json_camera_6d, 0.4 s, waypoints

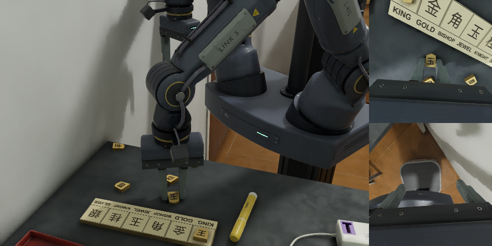R -12 -152 939, 1 88 48, -61 -38 70, 110. L -22 134 702, 1 88 48, -100 5 -7, 23. Camera 469, -1 -88 -48
{"right": {"position": [-0.012, -0.152, 0.939], "rotation": [-0.793, 0.299, -0.531, -0.609, -0.378, 0.697], "gripper": 0.110}, "left": {"position": [-0.022, 0.134, 0.702], "rotation": [0.089, 0.476, -0.875, -0.996, 0.051, -0.074], "gripper": 0.023}}

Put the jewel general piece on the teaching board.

{"right": {"position": [-0.012, -0.152, 0.939], "rotation": [-0.793, 0.298, -0.531, -0.609, -0.378, 0.697], "gripper": 0.110}, "left": {"position": [-0.039, 0.115, 0.670], "rotation": [-0.029, 0.478, -0.878, -1.000, -0.010, 0.028], "gripper": 0.019}}
